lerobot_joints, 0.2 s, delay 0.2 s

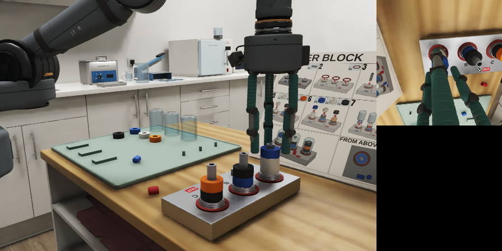R joints -7 57 53 44 -30 98 -30, 533 -353 98, 0 0 -100, -77 -64 0, 48. Torso joints 721. Base. Camera 40 -687 267, 64 74 -22, 75 -66 -2
{"j1.pos": -7.3, "j2.pos": 56.9, "j3.pos": 53.5, "j4.pos": 44.4, "j5.pos": -29.9, "j6.pos": 98.2, "j7.pos": -29.5, "grip.pos": 38, "t1.pos": 720.9, "forward.pos": 0.0, "left.pos": 0.0, "turn_left.pos": 0.0}

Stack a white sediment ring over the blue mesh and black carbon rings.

{"j1.pos": -19.5, "j2.pos": 65.0, "j3.pos": 46.9, "j4.pos": 51.0, "j5.pos": -30.1, "j6.pos": 97.8, "j7.pos": -28.3, "grip.pos": 38, "t1.pos": 717.5, "forward.pos": 0.0, "left.pos": 0.0, "turn_left.pos": 0.0}
